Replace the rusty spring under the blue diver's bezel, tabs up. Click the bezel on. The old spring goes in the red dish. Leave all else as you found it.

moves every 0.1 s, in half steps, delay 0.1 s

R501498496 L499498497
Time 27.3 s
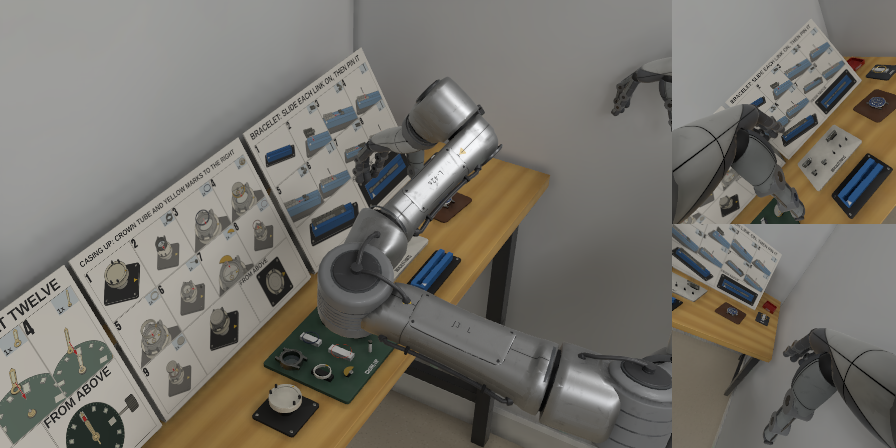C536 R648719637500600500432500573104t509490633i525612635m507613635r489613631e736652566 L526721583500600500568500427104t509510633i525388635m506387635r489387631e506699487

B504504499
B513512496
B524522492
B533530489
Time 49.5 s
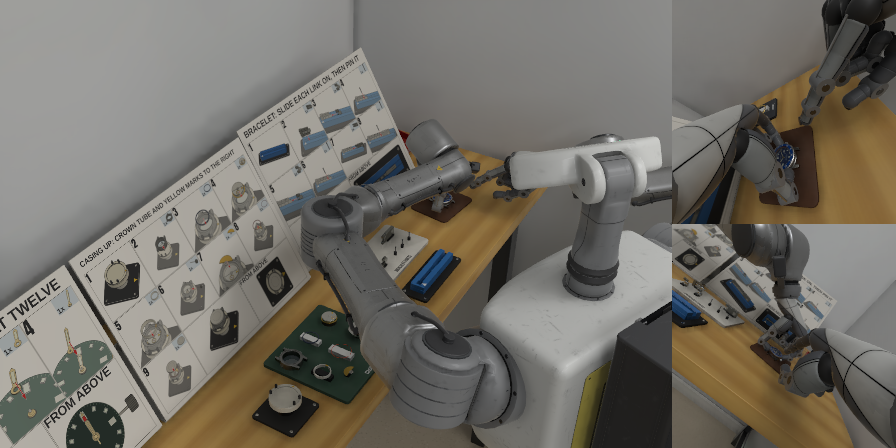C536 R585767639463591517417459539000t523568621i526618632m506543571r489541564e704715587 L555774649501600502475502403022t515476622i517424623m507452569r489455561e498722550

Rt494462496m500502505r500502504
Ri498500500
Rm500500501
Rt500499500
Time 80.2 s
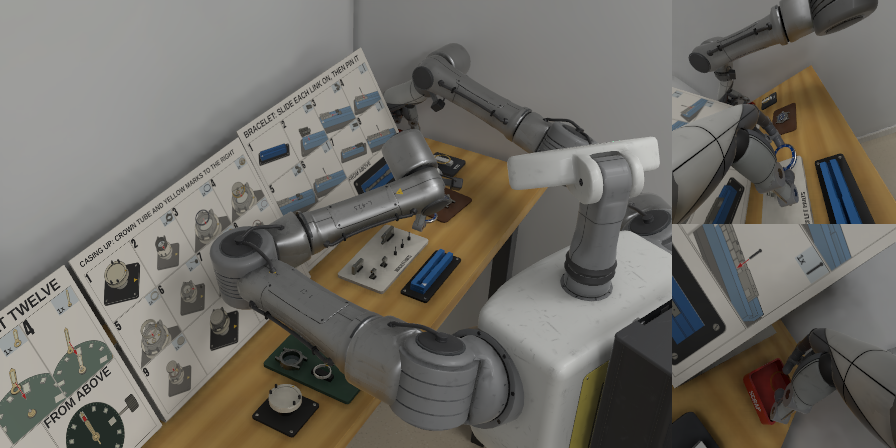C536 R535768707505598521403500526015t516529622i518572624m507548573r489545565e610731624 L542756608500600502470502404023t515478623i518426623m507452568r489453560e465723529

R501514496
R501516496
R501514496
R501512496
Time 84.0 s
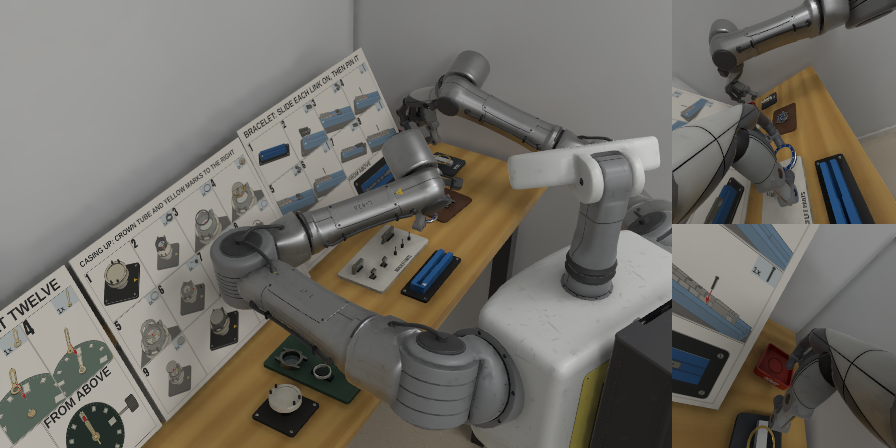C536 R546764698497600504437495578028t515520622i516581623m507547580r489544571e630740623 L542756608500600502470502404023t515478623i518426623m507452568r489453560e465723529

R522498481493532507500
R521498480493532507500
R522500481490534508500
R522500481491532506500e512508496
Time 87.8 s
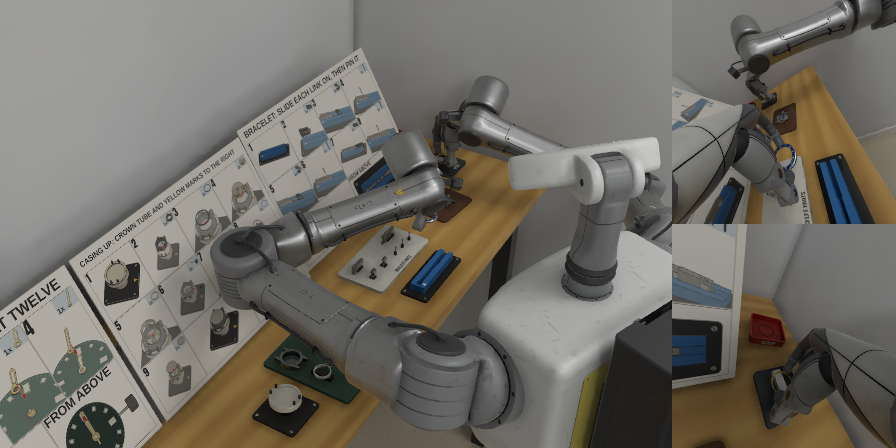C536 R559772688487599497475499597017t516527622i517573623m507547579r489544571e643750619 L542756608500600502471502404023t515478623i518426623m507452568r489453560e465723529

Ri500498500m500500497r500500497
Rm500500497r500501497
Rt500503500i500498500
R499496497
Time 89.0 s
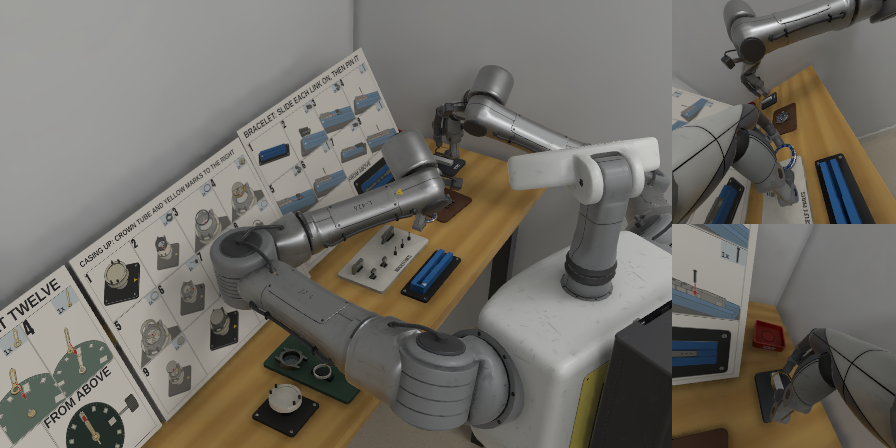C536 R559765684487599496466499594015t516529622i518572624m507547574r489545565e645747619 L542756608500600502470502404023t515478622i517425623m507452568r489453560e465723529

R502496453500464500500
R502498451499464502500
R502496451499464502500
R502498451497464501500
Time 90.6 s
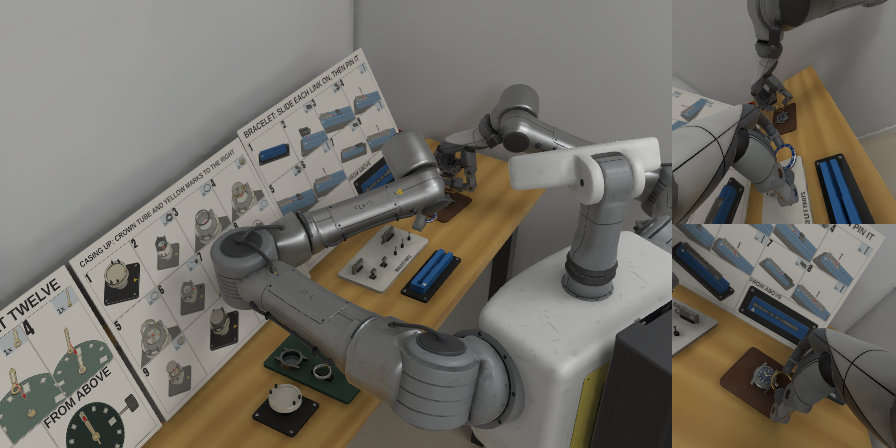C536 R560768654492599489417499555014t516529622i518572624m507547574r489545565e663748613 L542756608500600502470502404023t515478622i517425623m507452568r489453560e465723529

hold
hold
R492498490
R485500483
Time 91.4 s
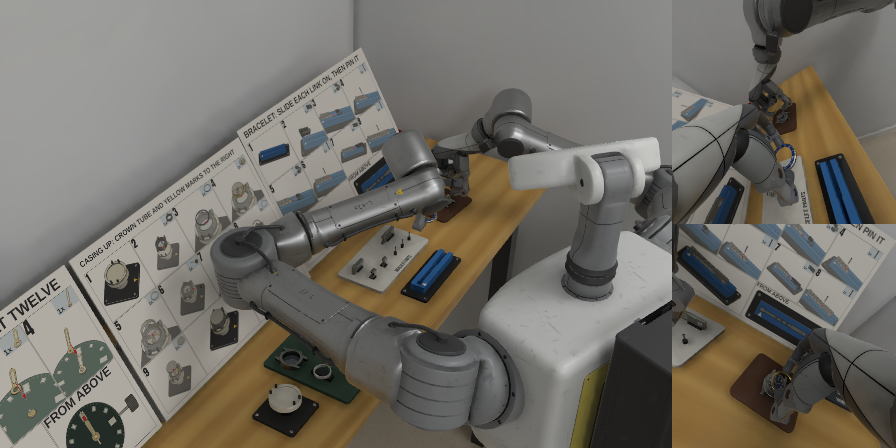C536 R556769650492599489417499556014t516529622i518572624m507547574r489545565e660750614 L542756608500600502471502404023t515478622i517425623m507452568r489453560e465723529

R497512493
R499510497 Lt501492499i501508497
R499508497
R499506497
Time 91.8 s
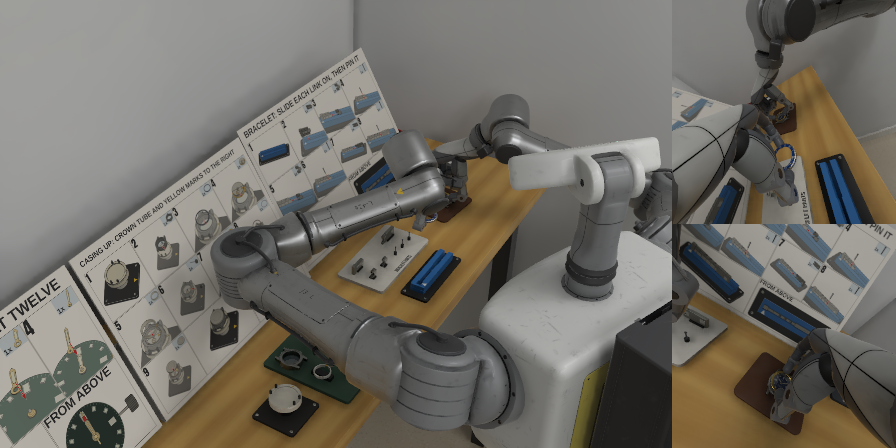C536 R555771649492599489417499556014t516529622i518572624m507547574r489545565e659751614 L542756608500600502470502404023t515478622i517425623m507452568r489453560e465723529

Rt500500499i500500499m500500501r500500501
Rt499496500i499505500m500500504r500499504
R499498497t499492500i499508500m500500506r500499505
Ri499508500r500499504
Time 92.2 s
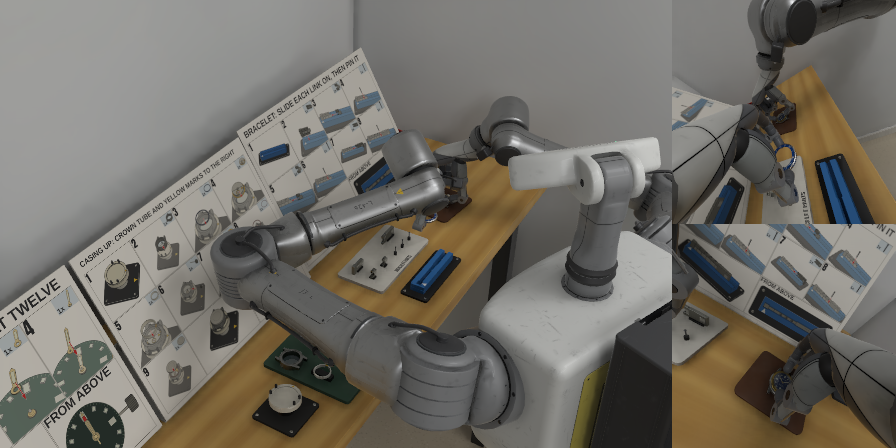C536 R555772649492599489417499556018t516527622i517575623m507547577r489544568e659752613 L542756608500600502470502404023t515478622i517426623m507452568r489453560e465723529

hold
Ri500501500r500500501
hold
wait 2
R499484497 L502502511
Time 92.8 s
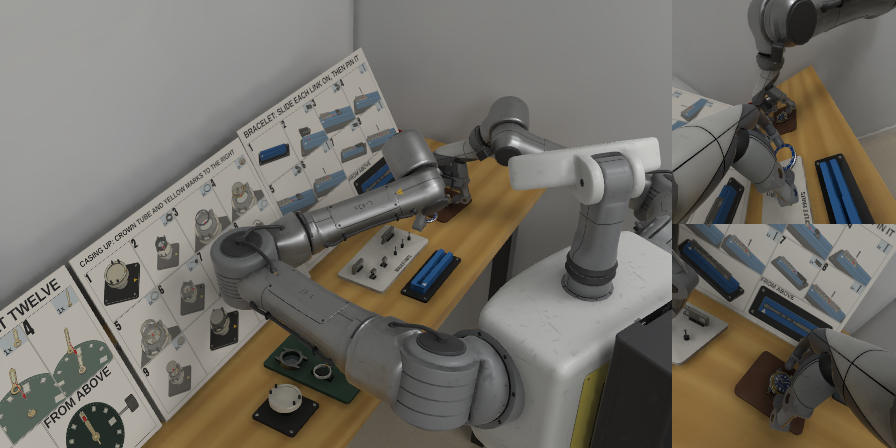C536 R555772649492599489417499556027t515521622i517581623m507547580r489544571e659752613 L542756608500600502470502404023t515478622i517426623m507452568r489453560e465723529

R502468497t500498500i500502500 L503508528
R512462496t499495503i500505503 L506514552
R527464496t498493506i499508507 L510520572
R555470496t497488509i500510509 L513526588500498500500
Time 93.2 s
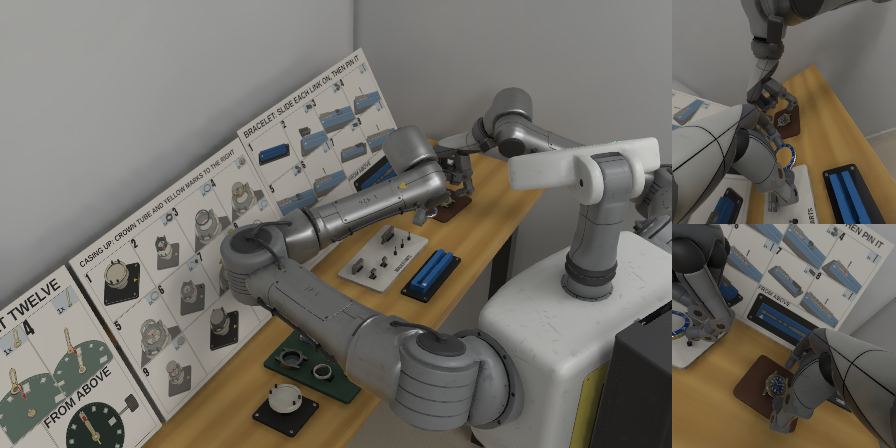C536 R557767649492599489417499556032t514517624i517585626m507547580r489544571e660749614 L543758617500600501470501404023t515478622i517426623m507452568r489453560e469724532

R584478493t497489508i500506507 L513528595
R599484492t498494505i500506505 L514526591503498499500
R605484491t499497502 L512524583
R608484490t500500501i500502501 L508522568504498501500
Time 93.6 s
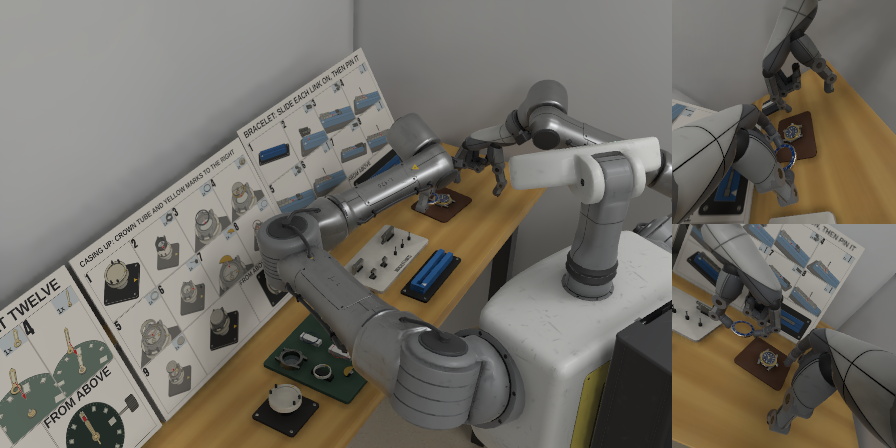C536 R572763648492599489417499556048t511506633i516594635m507547580r489544571e675743609 L546764635501600500471500404023t515478622i517426623m507452568r489453560e482725542

R608484490 L506520552
R600484490 L505516539
R589486492 L503512531
R567490494 L502506516
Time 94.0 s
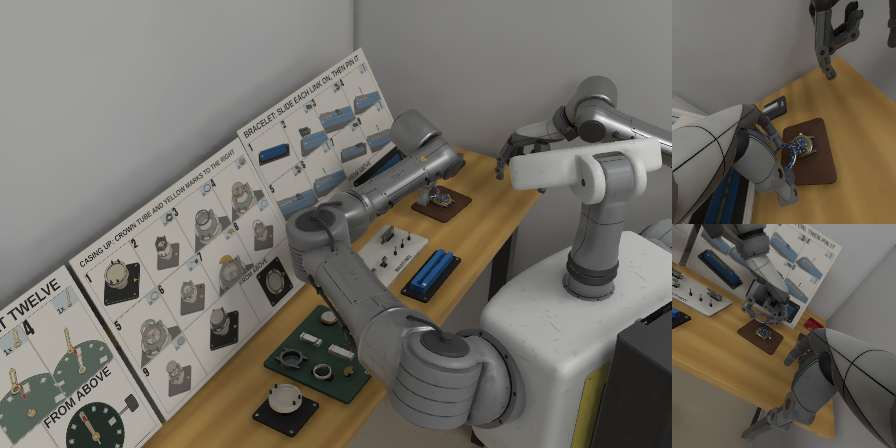C536 R595760647491599490417499556049t511506634i516596636m507547580r489544571e694734596 L548769647501600500472501404023t515478622i517426623m507452568r489453560e493726547

R544494496
R521496497
hold
R502498497 L499498497
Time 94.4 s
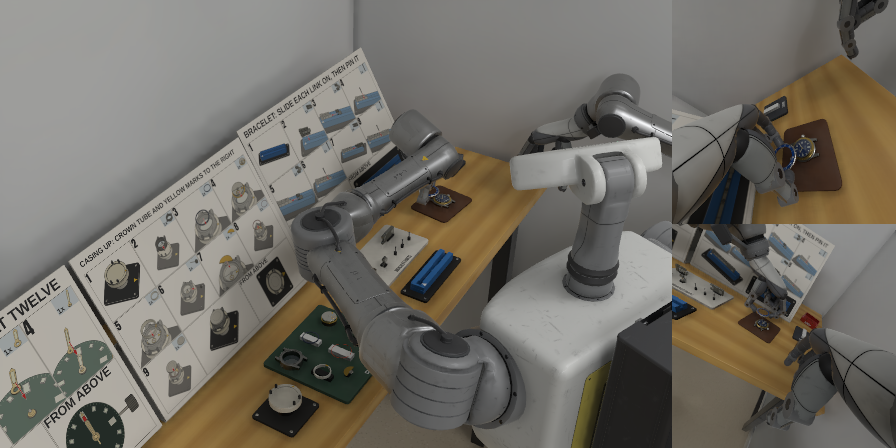C536 R605758646492599489417499556049t511506634i516596636m507547580r489544571e700732590 L548770650501600501472502404023t515478622i517426623m507452568r489453560e495726548

hold
hold
hold
L509498497
L522500496e516494506
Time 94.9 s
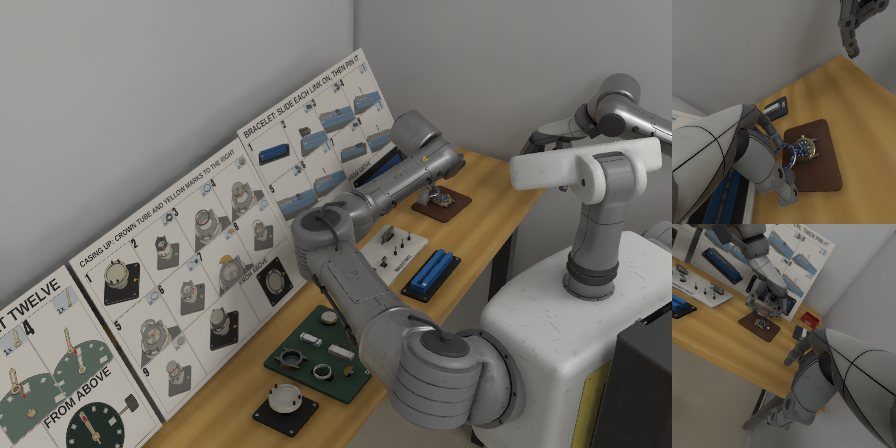C536 R605758646492599489417499556049t511506634i516596636m507547580r489544571e701732590 L548770650500600502472502404023t515478622i517426623m507452568r489453560e495726548

L529500496
L531500497
L522506496
R499498497 L511510495
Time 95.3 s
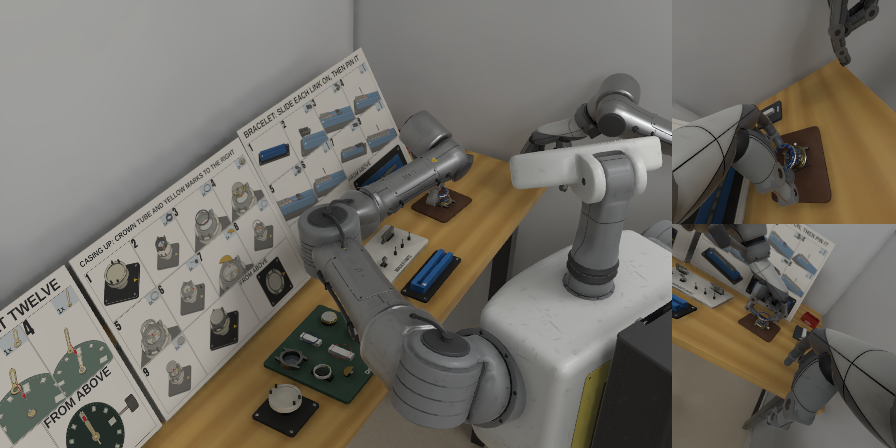C536 R605758646492599489417499556049t511506634i516596636m507547580r489544571e701732590 L554770650501600502472502404023t515478622i517426623m507452568r489453560e498726549

L502512497
L499510497
L499508497
L501506496t500494499i501506498
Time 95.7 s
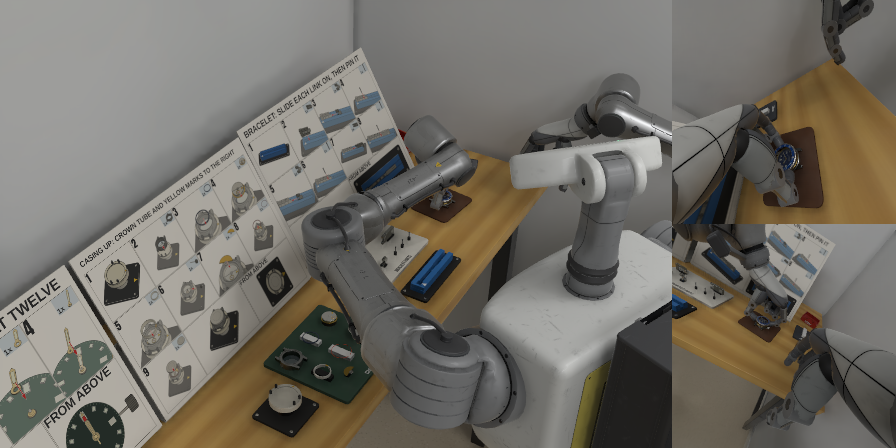C536 R605758646492599489417500556049t511506634i516596636m507547580r489544571e701732590 L555773650501600502472502404023t515478622i517426623m507452568r489453560e499727549

Lt500498500i500502500
L499500497t500501500i500499500
hold
L499498497t500501500
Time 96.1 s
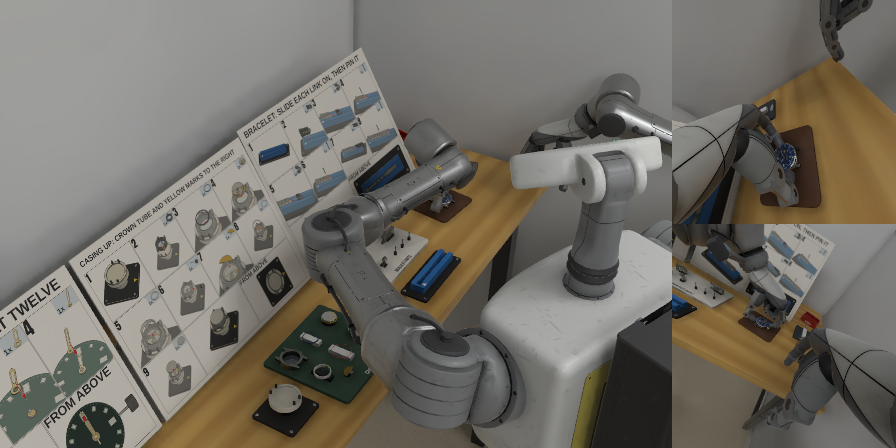C536 R605758646492599489417499556049t511506634i516596636m507547580r489544571e701732590 L555774650501600502472502404024t515479622i517424623m507452568r489453560e499728549

Lt500501500i500499500
Lt499503501i499497500
Lt499504501
Lt499504501i500498500
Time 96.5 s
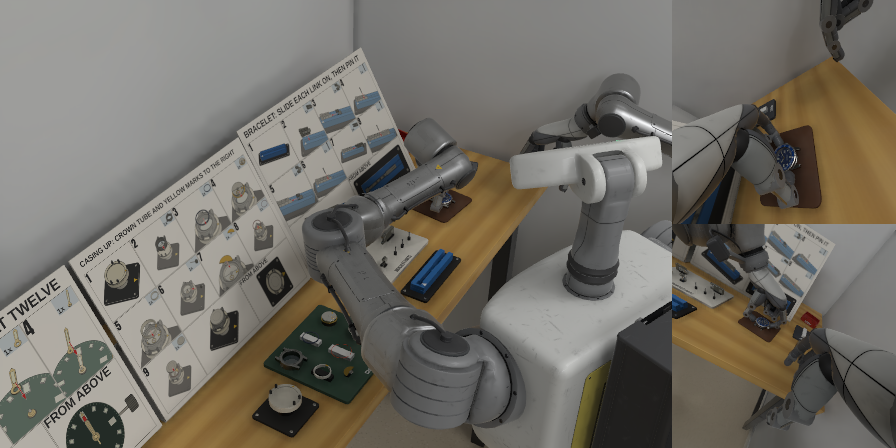C536 R605758646492599489417499556049t511506634i516596636m507547580r489544571e701732590 L555774650501600502472502404027t515480622i517422623m507452568r489453560e499728549

Lt499504501
Lt499504501
hold
L498496496
L498492496t499504500
L499486497
L501486496t501498499i500498500m500501505r500502504
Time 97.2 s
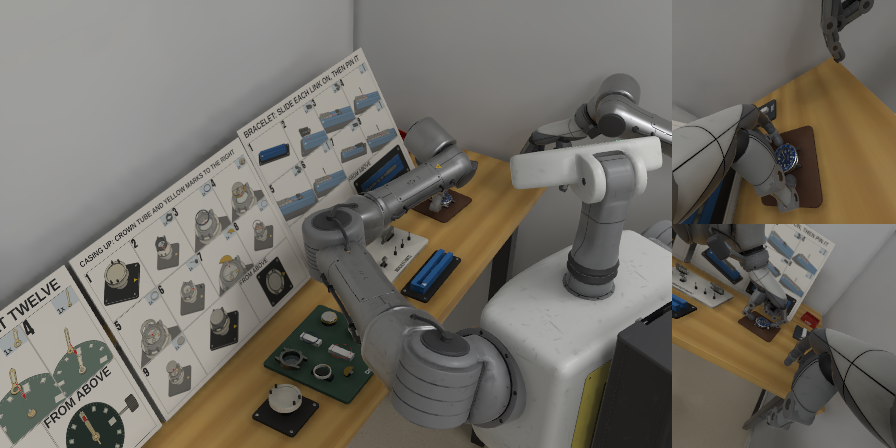C536 R605759646492599489417499556049t511506634i516596636m507547580r489544571e701732590 L555774650500600501472502404032t514485624i517420623m507452568r489453560e499728549

Lt501495499m500502508r500503507
L499496497m500502508r500503507
Lm500500506r500501506
Lm500499504
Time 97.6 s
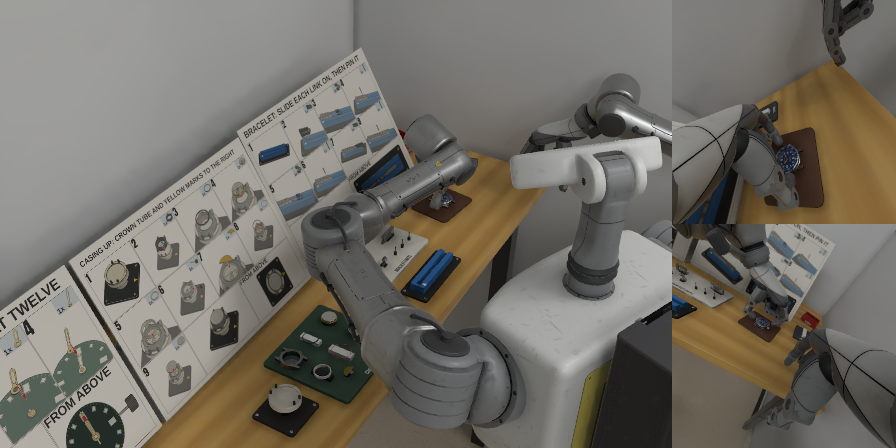C536 R605758646492599489417499556049t511506634i516596636m507547580r489544571e701732590 L555772650501600502472502404029t514481622i517419623m507454575r489456567e499727549

Lm500499503r500500503
L501498496500498500500i500501500
L502498497500490500500t500499500i500502500
L502498497497482501500t500496499i500505499m500500498r500500498
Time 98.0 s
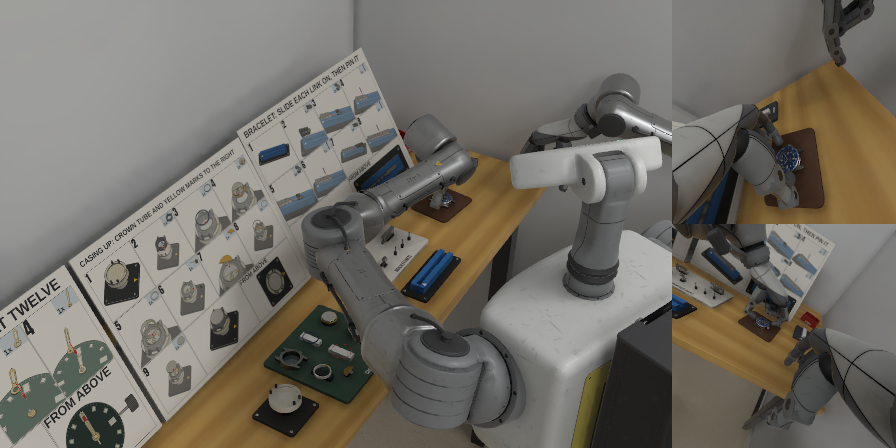C536 R605758646492599489417499556049t511506634i516596636m507547580r489544571e701732590 L555772650501600502472502404029t515481622i517419623m507453580r489456571e499727550

L502496497497474501500t500501500i500501500m500500501r500501500
L499496497499466502500t500500501i500498500m500500501r500500501
L499498497500452500500t500501500r500500501
L501498496500438500500e540496512
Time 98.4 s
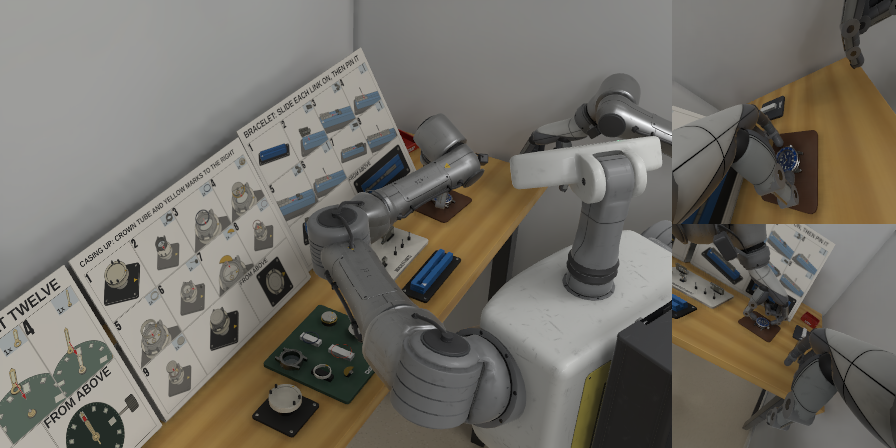C536 R605758646492599489417499556049t511506634i516596636m507547580r489544571e701732590 L555772650500600500491500400027t515480622i517421623m507453580r489457571e502727550

L501498496500432500500e547472517
L502498497501434503500e558446522
L499496497501446503500e554450517
L499496497501460503500e548466511
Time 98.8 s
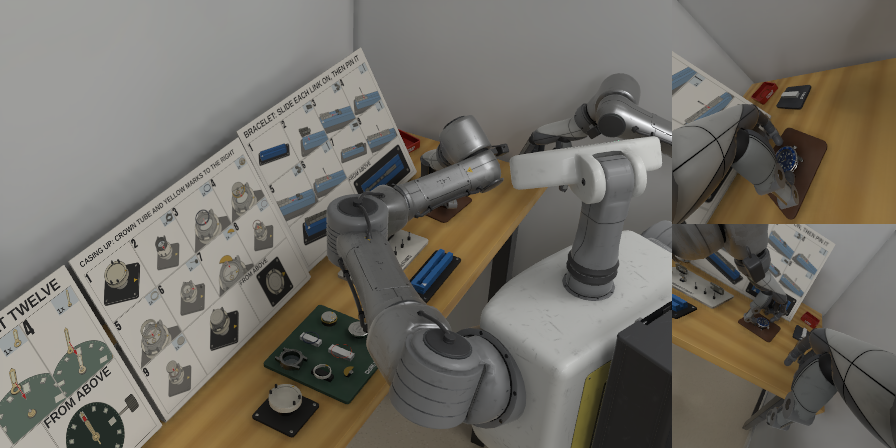C536 R605758646492599489417500556049t511506634i516596636m507547580r489544571e701732590 L556772649501600500537500407027t515480622i517419623m507453580r489457571e510722553

L498496496499478502500
hold
hold
L499498497t500498500i500501500
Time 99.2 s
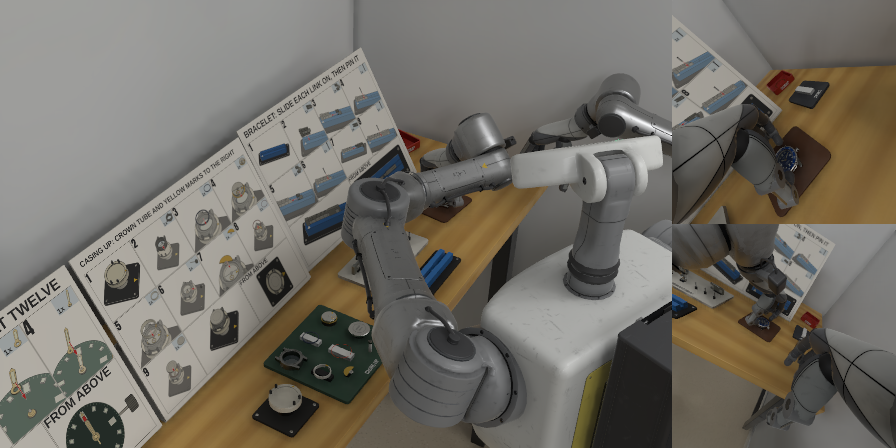C536 R605759646492599489417500556049t511506634i516596636m507547580r489544571e701732590 L555772649500600500554500416027t515480622i517419623m507453580r489457571e515717555

Lt501495500i500505500
hold
Lt501496500i501504500
Lt501496500i501504500
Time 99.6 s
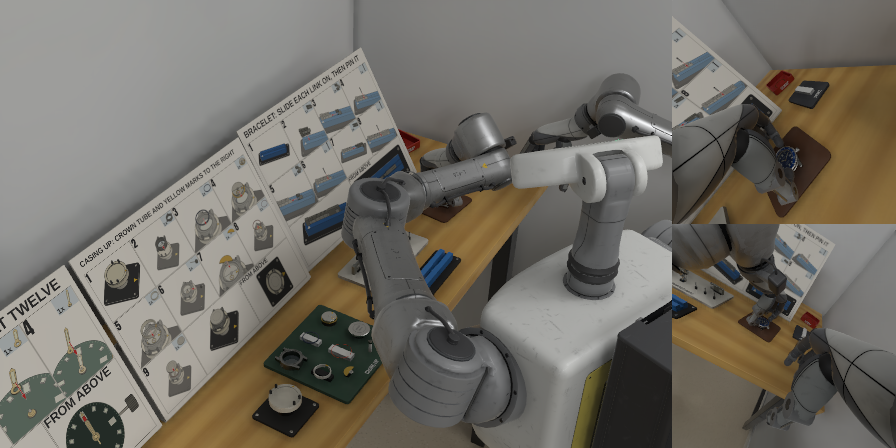C536 R605758646492599489417499556049t511506634i516596636m507547580r489544571e701732590 L555772649500600500554500416021t515476622i517424623m507453580r489457571e515717555

Lt499500500i500501500
Lt500497499i500503499m500500499r500500499
Lt500496499i500504499m500500496r500500497
Lt500495499r500500497
Lt500495499m500500497r500500497
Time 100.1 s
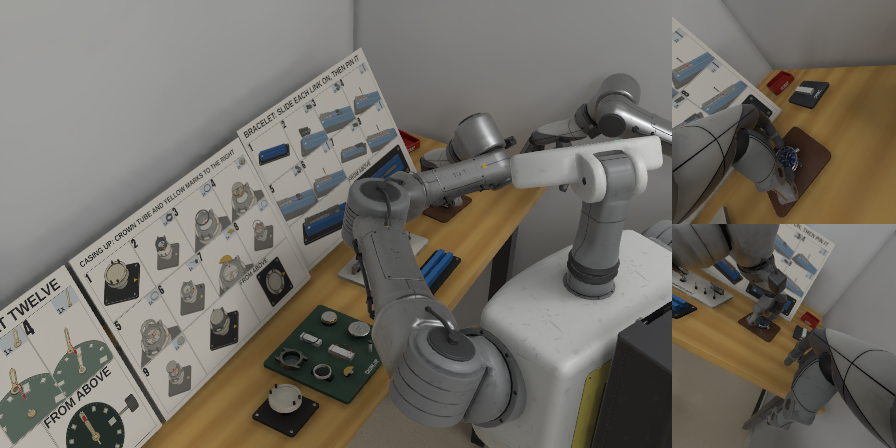C536 R605758646492599489417499556049t511506634i516596636m507547580r489544571e701732590 L555772649500600500554500416020t515475622i517425623m507453580r489457571e515717555

Lt500494499i500504499m500500497r500500497
Lt501493499i501505499m500500497r500500497
Lt500493499i501506499m500500497r500500497
L499500497501502498500t500492498i501507498m500500497r500499497e503498502
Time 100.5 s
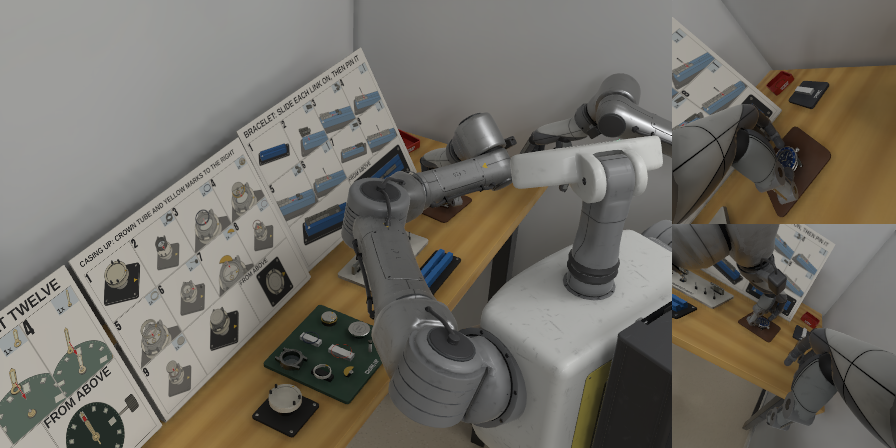C536 R605758646492599489417499556049t511506634i516596636m507547580r489544571e701732590 L555772649500600500554500416020t516475622i517425623m507453574r489457566e515717555

L499500497501514498500t501491498i501508497m500500497r500499497e488484497
L499500497500528500500e479478496
L498500496500546500500t500491498i501508498m500499497r500499498
L498500496500560500500
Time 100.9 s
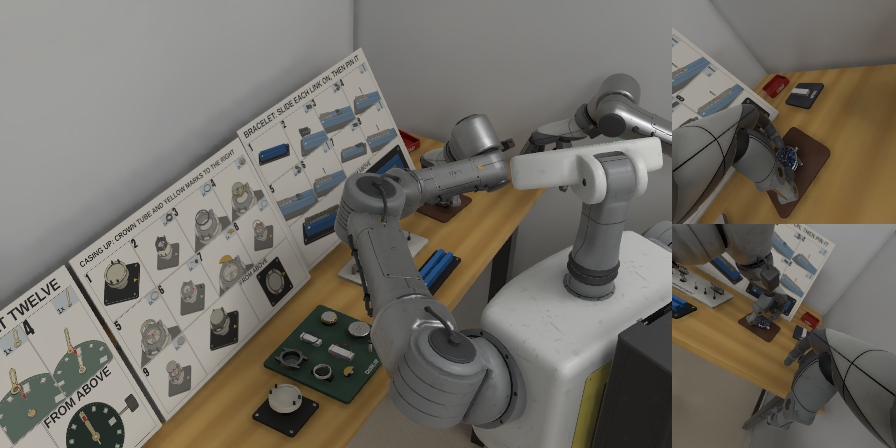C536 R605758646492599489417499556049t511506634i516596636m507547580r489544571e701732590 L556772649500600500545500411020t516475622i517425623m507453571r489456562e512714554

L498500496500566500500e453498488
L499500497501568498500t500491498r500498499
L499500497499568497500
L498500499499568497500
